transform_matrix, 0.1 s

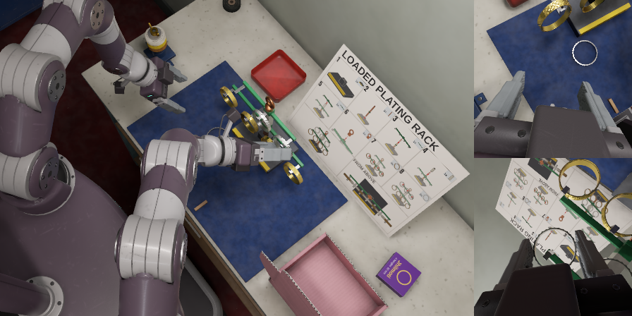R 523 4 200, 80 -47 -37, 1 63 -78, 63. L 443 302 133, 43 -35 -83, -64 -76 -2, 80. Base. Camera 165 -273 1387, 21 26 -94, 78 -62 1
right matrix: -0.595 0.005 0.804 0.523 -0.623 0.629 -0.465 0.004 -0.508 -0.778 -0.371 0.200; gripper: 0.063
left matrix: 0.631 -0.644 0.433 0.443 -0.544 -0.765 -0.345 0.302 0.554 -0.018 -0.832 0.133; gripper: 0.080
base: 0.000 0.000 0.000

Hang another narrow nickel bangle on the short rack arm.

right matrix: -0.595 0.004 0.804 0.524 -0.624 0.628 -0.465 0.004 -0.507 -0.778 -0.371 0.200; gripper: 0.052
left matrix: 0.631 -0.644 0.433 0.443 -0.544 -0.765 -0.346 0.302 0.554 -0.018 -0.832 0.133
